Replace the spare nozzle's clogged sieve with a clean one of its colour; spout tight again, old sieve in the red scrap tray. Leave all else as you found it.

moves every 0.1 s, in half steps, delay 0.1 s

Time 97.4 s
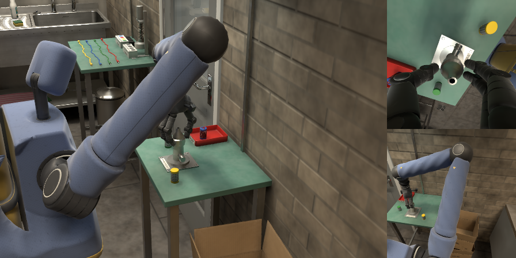C526 R487693649500600500427500432057t500460677i515539678m485539678e506571545

R496498500t500502500i500497500m500498500
Rt500511500i500489500m500489500
R497498502500502500500t500505499i500496499m500497500
R498498501500504500500t500518495i500486497m500487497
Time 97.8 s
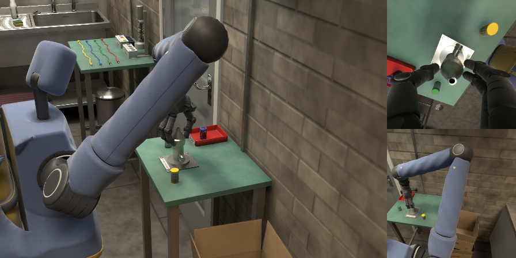C526 R487693649500600500426500432046t500465677i515533678m485534678e506571545

R497498499500508500500t500530488i500478493m500477493
R496498500500516500500t500540482i500469489m500468489e502500499
R496496500500542500500m500470490
R496496500499568498500t500540482i500470489m500469489
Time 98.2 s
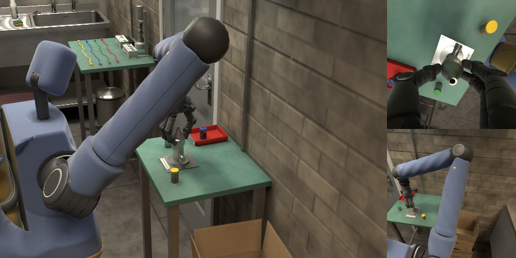C526 R487693649500600500420500440041t500467675i515530677m485532677e507571545

R497496499501580497500e519518501
R496496500502584499500
R496496500502586499500i500470489e518518499
R497496502500584500500
